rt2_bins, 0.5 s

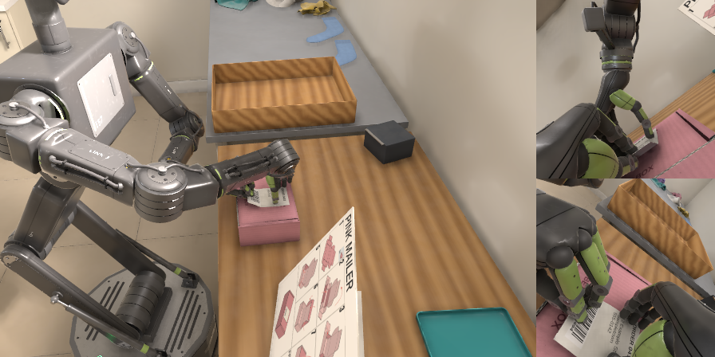R 499 33 868, 0 1 -100, -20 98 1, 45, tips 15 17 124, 21 77 126, 4 76 125, -13 77 122, -27 79 109. L 431 9 877, 68 19 -71, -69 -16 -71, 0, tips 15 -40 125, 21 -53 126, 4 -53 125, -13 -49 121, -27 -51 109. Base. Camera 661 -858 1639, -15 77 -62, 98 17 -3

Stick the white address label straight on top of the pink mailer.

0 128 128 128 128 128 128 140 128 128 128 128 127 127 128 128 128 128 128 128 128 128 128 128 128 128 128 128 128 199 128 138 127 128 124 127 128 122 128 128 119 128 128 119 128 128 128 128
